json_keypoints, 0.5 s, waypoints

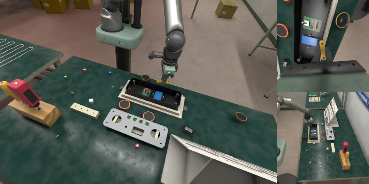R 372 473 84, 0 0 -100, -95 -32 0, 15. Base. Camera 888 486 550, -63 -18 -76, -34 94 6
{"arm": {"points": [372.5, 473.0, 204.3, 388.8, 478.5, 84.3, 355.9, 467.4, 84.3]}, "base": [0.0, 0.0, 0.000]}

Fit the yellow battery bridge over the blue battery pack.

{"arm": {"points": [433.7, 470.0, 175.7, 443.1, 469.8, 55.7, 423.1, 469.8, 55.8]}, "base": [0.0, -0.2, 0.000]}
